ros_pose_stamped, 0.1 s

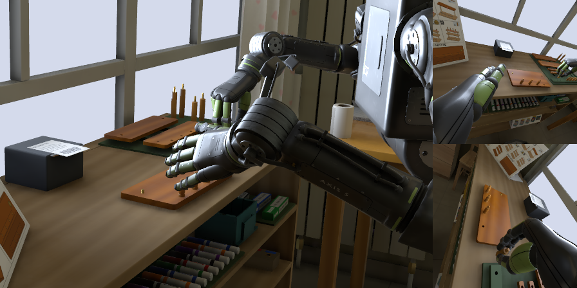R 338 -297 89, 3 5 -100, 74 67 6, 4, tips 15 37 124, 23 56 125, 6 57 125, -10 42 56, -22 41 51. L 336 202 158, -34 -74 -57, -93 37 7, 30, tips 56 -104 75, 26 -144 96, 5 -154 102, -17 -144 97, -39 -121 88. Base. Camera 372 1247 469, 0 -97 -26, -100 -1 6
right_pose: {position: {x: 0.3377, y: -0.2968, z: 0.0889}, orientation: {x: 0.402, y: 0.915, z: 0.031, w: 0.005}}
right_gripper: {position: 0.0041}
right_thumb: {thumb_x: 0.0153, thumb_y: 0.0374, thumb_z: 0.1241}
right_index: {index_x: 0.0235, index_y: 0.0558, index_z: 0.1254}
right_middle: {middle_x: 0.0061, middle_y: 0.0572, middle_z: 0.1253}
right_ring: {ring_x: -0.0098, ring_y: 0.0420, ring_z: 0.0561}
right_little: {little_x: -0.0216, little_y: 0.0409, little_z: 0.0512}
left_pose: {position: {x: 0.3357, y: 0.2016, z: 0.1578}, orientation: {x: 0.510, y: -0.726, z: 0.233, w: 0.399}}
left_gripper: {position: 0.0298}
left_thumb: {thumb_x: 0.0556, thumb_y: -0.1038, thumb_z: 0.0745}
left_index: {index_x: 0.0265, index_y: -0.1438, index_z: 0.0964}
left_middle: {middle_x: 0.0047, middle_y: -0.1535, middle_z: 0.1022}
left_ring: {ring_x: -0.0172, ring_y: -0.1444, ring_z: 0.0972}
left_little: {little_x: -0.0393, little_y: -0.1206, little_z: 0.0882}
base: {forward: 0.0000, left: 0.0000, turn_left: 0.000}

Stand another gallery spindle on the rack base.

right_pose: {position: {x: 0.3473, y: -0.2550, z: 0.0813}, orientation: {x: 0.358, y: 0.933, z: 0.036, w: 0.001}}
right_gripper: {position: 0.0000}
right_thumb: {thumb_x: 0.0161, thumb_y: 0.0472, thumb_z: 0.1212}
right_index: {index_x: 0.0223, index_y: 0.0508, index_z: 0.1236}
right_middle: {middle_x: 0.0059, middle_y: 0.0525, middle_z: 0.1240}
right_ring: {ring_x: -0.0106, ring_y: 0.0427, ring_z: 0.0554}
right_little: {little_x: -0.0214, little_y: 0.0415, little_z: 0.0505}
left_pose: {position: {x: 0.3358, y: 0.2017, z: 0.1579}, orientation: {x: 0.510, y: -0.726, z: 0.233, w: 0.399}}
left_gripper: {position: 0.0295}
left_thumb: {thumb_x: 0.0557, thumb_y: -0.1038, thumb_z: 0.0750}
left_index: {index_x: 0.0264, index_y: -0.1428, index_z: 0.0969}
left_middle: {middle_x: 0.0048, middle_y: -0.1536, middle_z: 0.1021}
left_ring: {ring_x: -0.0172, ring_y: -0.1445, ring_z: 0.0971}
left_little: {little_x: -0.0399, little_y: -0.1230, little_z: 0.0850}
base: {forward: -0.0001, left: 0.0001, turn_left: 0.000}
